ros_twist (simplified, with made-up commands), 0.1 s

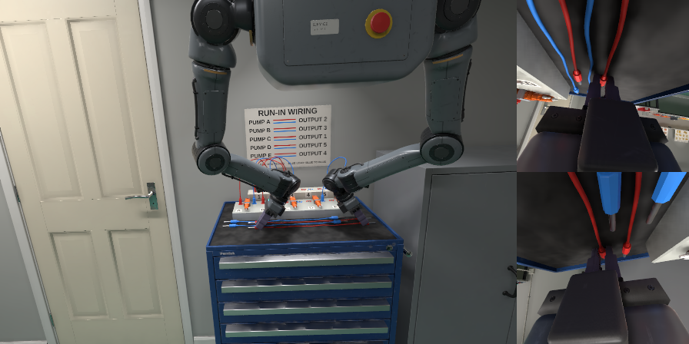R 358 -224 18, 1 -57 -82, 100 0 2, 12. L 355 185 18, 2 57 -82, -100 0 -3, 12. Base. Camera -602 157 463, 97 2 -23, 1 -100 -5

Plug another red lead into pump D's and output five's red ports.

right_twist: {linear: {x: 0.000, y: -0.007, z: 0.009}, angular: {x: 0.00, y: 0.00, z: 0.00}}
right_gripper: {position: 0.000}
left_twist: {linear: {x: 0.000, y: 0.000, z: 0.000}, angular: {x: 0.00, y: 0.00, z: 0.00}}
left_gripper: {position: 0.000}
cmd_vel: {linear: {x: 0.000, y: 0.000}, angular: {z: 0.00}}
